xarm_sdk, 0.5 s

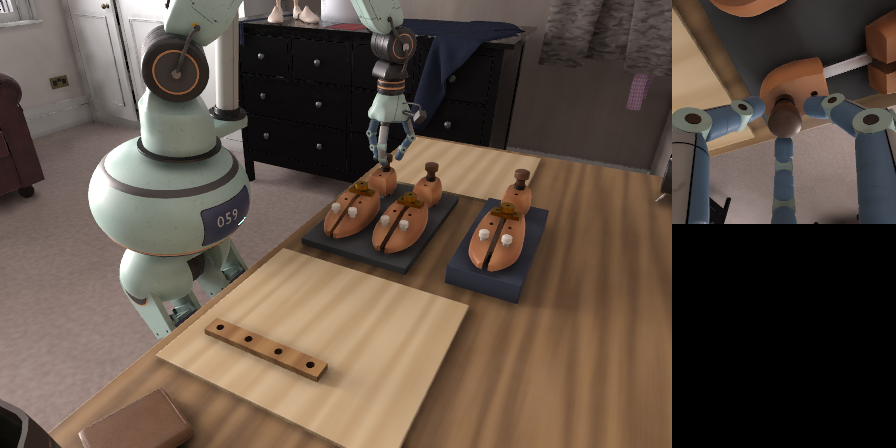R 282 320 108, 0 0 -100, -77 -64 0, 39, tips 0 -27 146, 24 14 146, -24 14 147. Base. Camera 701 -684 538, -42 76 -49, 88 48 0
arm.set_servo_cartesian([282.5, 320.2, 107.8, 179.8, 0.1, -50.3])
arm.set_gripper_position(232)
arm.move_thumb(0.0, -27.3, 146.4)
arm.move_index(23.9, 13.8, 146.4)
arm.move_middle(-23.8, 13.5, 146.7)
base.move(0.0, 0.0, 0.0)

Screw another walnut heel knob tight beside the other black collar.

arm.set_servo_cartesian([283.3, 320.5, 107.8, 180.1, 0.0, -45.3])
arm.set_gripper_position(180)
arm.move_thumb(0.0, -23.8, 145.9)
arm.move_index(20.4, 11.8, 145.9)
arm.move_middle(-19.8, 11.5, 146.2)
base.move(0.0, 0.1, 0.0)
